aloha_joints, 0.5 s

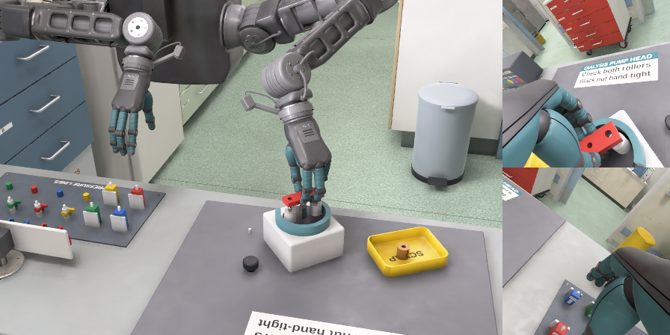R joints 107 11 -92 107 -111 90 -83, 451 89 177, 0 0 -100, 100 0 0, 96, tips 15 -12 123, 21 106 124, 4 106 125, -13 107 122. L joints -26 118 19 108 76 -63 79, 541 463 144, -3 -2 -100, -76 -65 3, 21, tips 15 -28 124, 24 -64 125, 6 -64 125, -10 -44 56. Torso joints 273. Camera 1470 642 753, -83 -25 -50, -27 96 -3
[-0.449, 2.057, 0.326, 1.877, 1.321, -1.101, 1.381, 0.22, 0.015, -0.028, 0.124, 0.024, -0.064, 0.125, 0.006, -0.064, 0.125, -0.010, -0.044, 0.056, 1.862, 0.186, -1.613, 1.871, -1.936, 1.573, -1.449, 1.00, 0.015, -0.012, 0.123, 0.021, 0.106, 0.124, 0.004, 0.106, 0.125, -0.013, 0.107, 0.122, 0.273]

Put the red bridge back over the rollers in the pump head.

[-0.475, 2.055, 0.320, 1.882, 1.294, -1.079, 1.408, 0.07, 0.016, -0.045, 0.119, 0.023, -0.055, 0.122, 0.006, -0.057, 0.122, -0.010, -0.044, 0.056, 1.862, 0.186, -1.613, 1.871, -1.936, 1.572, -1.449, 1.00, 0.015, -0.012, 0.123, 0.021, 0.106, 0.124, 0.004, 0.106, 0.125, -0.013, 0.107, 0.122, 0.273]
